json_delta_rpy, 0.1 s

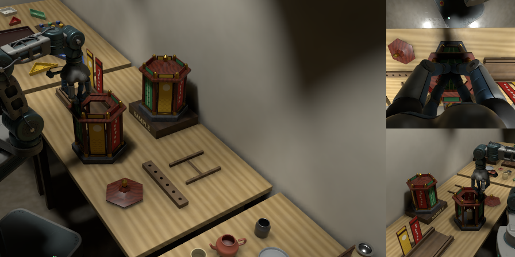R 259 -246 295, 0 0 -100, 97 26 0, 5, tips 0 -13 156, 13 0 156, 0 11 156, -12 0 157. Base. Camera -892 -1194 1269, 74 29 -60, 42 -90 8

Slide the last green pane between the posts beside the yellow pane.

{"arm": {"position": {"x": -0.2, "y": 0.6, "z": -8.0}, "rotation": {"roll": -0.4, "pitch": -0.2, "yaw": 0.0}, "grip": 0.00}}
